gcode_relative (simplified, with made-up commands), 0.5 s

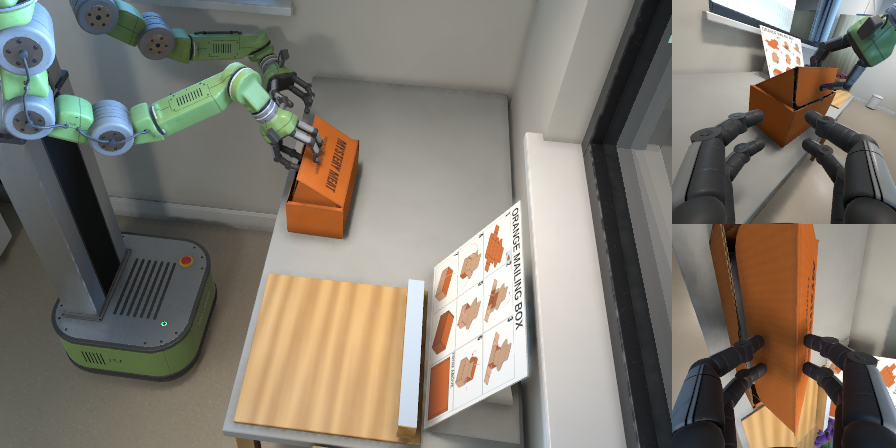R 596 -25 937, 59 -2 -81, 81 -3 59, 42, tips 19 -29 146, 18 29 146, -18 29 146, -18 -29 146. L 534 203 905, 60 -78 -18, -76 -62 20, 45, tips 19 30 147, 18 -30 146, -18 -31 146, -18 31 147. Base. Camera 822 -1252 2104, -8 66 -75, 99 14 1

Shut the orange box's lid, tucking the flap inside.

T1 G91 G1 X-1.8 Y0.2 Z-7.6 A-0.3 B1.2 C0.0 S40.7
T1 M100 (thumb) 0.0 -3.6 0.4
T1 M100 (index) 0.0 5.3 1.1
T1 M100 (middle) 0.0 5.3 1.0
T1 M100 (ring) 0.0 -5.6 0.7
T2 G91 G1 X0.4 Y0.0 Z-0.2 A0.0 B0.0 C0.0 S45.1
